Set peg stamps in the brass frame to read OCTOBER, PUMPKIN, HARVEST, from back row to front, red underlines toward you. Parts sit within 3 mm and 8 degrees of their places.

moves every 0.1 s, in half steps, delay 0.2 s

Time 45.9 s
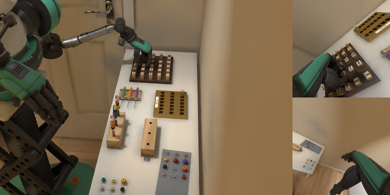C541 R436638398500600500595500469096t515488623i521606624m504606625r487607622l472604602e358645373 L495747591500600500400500509012t515472625i515433626m506457574r490460566l478461559e390717584

L500502500
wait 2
Lt500495500i500505500
hold
Lt500495500i500505500
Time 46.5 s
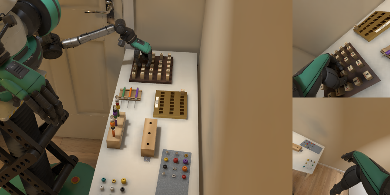C541 R436638398500600500595500469096t515488623i521606624m504606625r487607622l472604602e358645373 L495748591500600500400500509012t515472625i515433626m506457574r490460566l478461559e390717584

Lt500495500i501506500
Lt500495500i501506500
Lt500497499i500504499
Lt501491497i501509497m500500498r500500498l501500499
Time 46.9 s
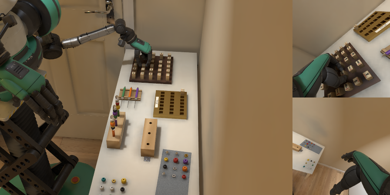C541 R436638398500600500595500469096t515488623i521606624m504606625r487607622l472604602e358645373 L496748591500600500400500509004t515467625i516439626m506457574r490460566l478461559e390717584

Lt501486495i502513495m500500497r500500497l501500497
L500496500t501485495i502513495m500500497
L500488500t501484495i502515495m500500497r500500497l501500497
L500470500m500500497r500500497l501500498
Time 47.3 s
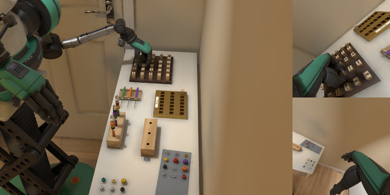C541 R436638398500600500595500469096t515488623i521606624m504606625r487607622l472604602e358645373 L496748591500600500400500509003t515466624i516440626m506457572r490460564l479461557e390717584

L500448500m500500497l500500498
L507436493m500500497r500500497l500500498
L517440480
L533454459m500500497r500499497l500499498
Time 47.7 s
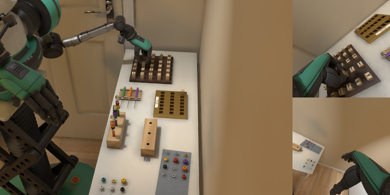C541 R436638398500600500595500469096t515488623i521606624m504606625r487607622l472604602e358645373 L496740591500600500400500509003t515466624i515440626m507456569r490460561l479461555e392716586

L551470438
L563482422m500500497l500499498
L569492416t502485495r500499499l500499499
L569498416e573504470
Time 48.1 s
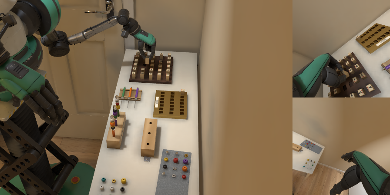C541 R436638398500600500595500469096t515488623i521606624m504606625r487607622l472604602e358645373 L503732581500600500400500509003t515466624i515440626m507456565r490459558l479460552e404715586

L568500418m500499498r499499499l500499499
L567500417
L567500417
L567502417
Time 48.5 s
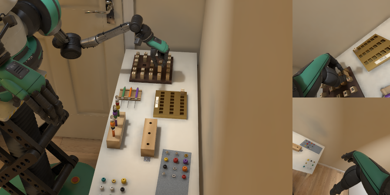C541 R436638398500600500595500469096t515488623i521606624m504606625r487607622l472604602e358645373 L517731564499600500400499509003t515466624i515440626m507456563r490458557l478459551e419715580

L568504418
L563510422
L555520431498498499500
L541524450
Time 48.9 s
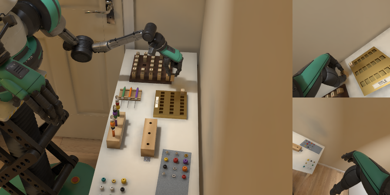C541 R436638398500600500595500469096t515488623i521606624m504606625r487607622l472604602e358645373 L531732547499600501400499509003t515466624i515440626m507455562r490458556l478459551e433713570

L523526472
L509520489
hold
hold
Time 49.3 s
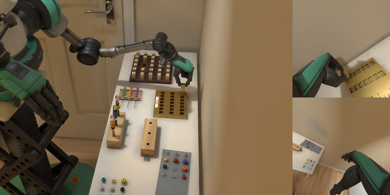C541 R436638398500600500595500469096t515488623i521606624m504606625r487607622l472604602e358645373 L539736538499600500400499508003t515466624i515440626m507455562r490458556l478459551e437711565

hold
hold
hold
L500510500500502500500
L499520502
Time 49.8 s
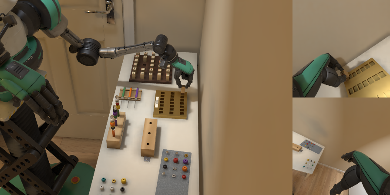C541 R436638398500600500595500469096t515488623i521606624m504606625r487607622l472604602e358645373 L539737538500600500400500509003t515466624i515440626m507455562r490458556l478459551e437712565

L499528502
L502526501
L500524500
L500520500
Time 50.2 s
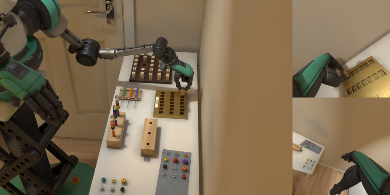C541 R436638398500600500595500469096t515488623i521606624m504606625r487607622l472604602e358645373 L539742538500600500400500509003t515466624i515440626m507455562r490458556l478459551e436712565

L498518499
L500514500
L500508500
hold
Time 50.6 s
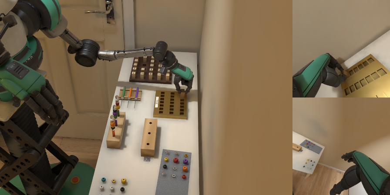C541 R436638398500600500595500469096t515488623i521606624m504606625r487607622l472604602e358645373 L539746538500600500400500509003t515466624i515440626m507455562r490458556l478459551e435713565

hold
L500502500t501489497i502512496r500499500
L500506500t501496499i501504499
L500508500t500501500i500499500r500501500
L500506500t500501500r500501500
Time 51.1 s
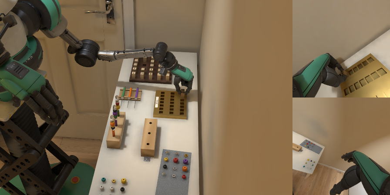C541 R436638398500600500595500469096t515488623i521606624m504606625r487607622l472604602e358645373 L539746538500600500400500509004t515466625i515440626m507455562r490458556l478459551e435713565

Lt500502500i500498500
Lt500502500i499498500
L500498500t500505500i499495500m500500502r500500501l500501501
L500494500t500503500i499496500r500502503
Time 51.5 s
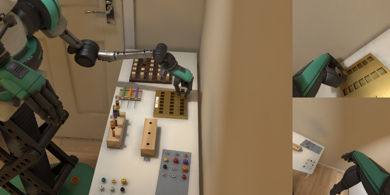C541 R436638398500600500595500469096t515488623i521606624m504606625r487607622l472604602e358645373 L539747538500600500400500509007t515468625i516438626m507455562r490458556l478459551e434713565

L500482500i500498500m500500505r500501506l501502505
L498468503m500503506l501501504
L495458518500492500500i500501499m499501507r500500503l501502504
L492456540500482500500r500500502l500500504
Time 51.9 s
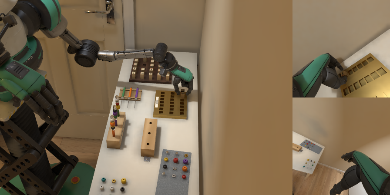C541 R436638398500600500595500469096t515488623i521606624m504606625r487607622l472604602e358645373 L539745538500600500400500509012t515472625i515434626m507456566r490460561l478460554e435713565

L486466567500464500500m500499504r500500502
L482480585500450500500r500500502l500499503
L482492585500440500500m500500502r500500502
L484498575500438500500r500500502l501500501
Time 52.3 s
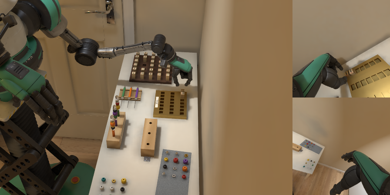C541 R436638398500600500595500469096t515488623i521606624m504606625r487607622l472604602e358645373 L537738548500600500400500492011t515472625i515434625m506457572r490460564l478461558e433713568

L486500564502436501500m500500501
L486500560501436503500
L488500556501436503500
L488500556502436501500
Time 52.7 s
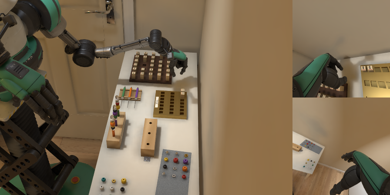C541 R436638398500600500595500469096t515488623i521606624m504606625r487607622l472604602e358645373 L534737563500600500413500450011t515472625i515434625m506457574r490460566l479461560e432714566

L488502556500434500500
L488502561500434500500
L487500570502436501500
L483502579502438501500
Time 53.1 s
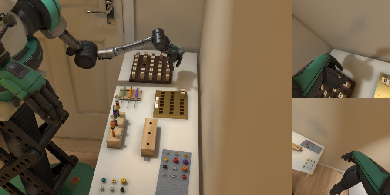C541 R436638398500600500595500469096t515488623i521606624m504606625r487607622l472604602e358645373 L531737574500600499444499417011t515472625i515434625m507457574r490460566l479461560e436713562

L482508581502448501500
L484514578502460501500
L488518556500476500500
L492518531500486500500
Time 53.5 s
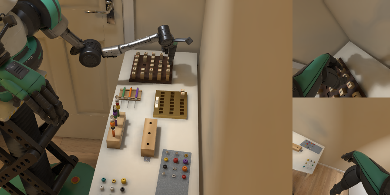C541 R436638398500600500595500469096t515488623i521606624m504606625r487607622l472604602e358645373 L528738590500600500481500402011t515472625i515434625m507457574r490460566l479461560e440710563

L495512511
hold
L500500500
hold
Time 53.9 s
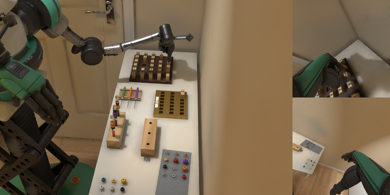C541 R436638398500600500595500469096t515488623i521606624m504606625r487607622l472604602e358645373 L527741596500600500490500400011t515472625i515434625m507457574r490460566l479461560e440710564

hold
hold
L500506500t500497499i500501500
L501514498t500492498i501506499m500500499r500500499l500500499
L498520499t500498500i500501500m500499500r500500501l500501500
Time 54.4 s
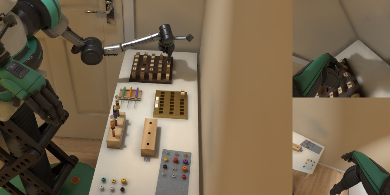C541 R436638398500600500595500469096t515488623i521606624m504606625r487607622l472604602e358645373 L527741596500600500490500400011t515471625i515435625m507457574r490460566l479461560e440710564

L500520500t501495499i501505499m500500499r500500499l500500499
L500516500t500503501i500499501m500500501r500500501l500500501
L500510500l500499500
L500506500l500500501
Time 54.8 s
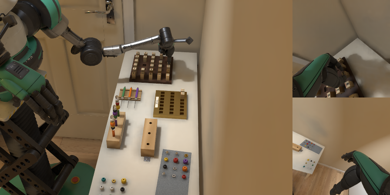C541 R436638398500600500595500469096t515488623i521606624m504606625r487607622l472604602e358645373 L527745596500600500490500400004t515466624i516439625m507457573r490460566l479461559e439710563

L500504500
hold
Ll500500499
hold
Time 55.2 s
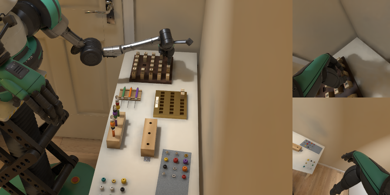C541 R436638398500600500595500469096t515488623i521606624m504606625r487607622l472604602e358645373 L527746596500600500490500400008t515470625i516437626m507457574r490460566l478461559e439710563

hold
Lt500494500i500506500
hold
Li501507500
Lt500496498i501505498r500500499
Lt501491497i502510496m500500498r500500497l501500499
Lt501485495i502515494m500500497l501500497
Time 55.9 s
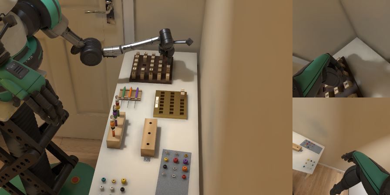C541 R436638398500600500595500469096t515488623i521606624m504606625r487607622l472604602e358645373 L527746596500600500490500400004t515467625i516440627m507457574r490460566l478461559e439710563

L500496500m500500497r500500497
L500486500t501484495m500500497r500500497l501500497
L500468500t502485495m500500497r500500497
L500446500m500500497r500500497l501499498
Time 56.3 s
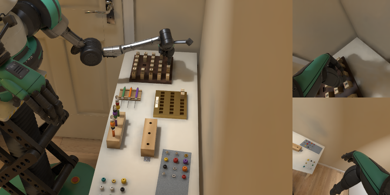C541 R436638398500600500595500469096t515488623i521606624m504606625r487607622l472604602e358645373 L527746596500600500490500400003t515467624i516441625m507457571r490460563l479461557e439710563

L501436487500506500500m500500497r500500497l500500498
L507444462500514500500
L511460434500530500500m500500497r500499497l500500498
L515476412500544500500e488510490
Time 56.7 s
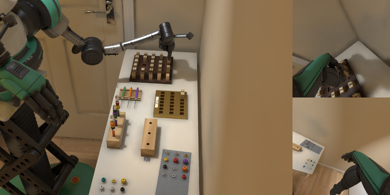C541 R436638398500600500595500469096t515488623i521606624m504606625r487607622l472604602e358645373 L527736594500600500488500401003t515466624i516441626m507456568r490460560l479460554e441709563

L516490406500556500500m500500497l500499498
L516496415500562500500
L514500426500564500500m500499498r500499499l500499499
L513500435500564500500
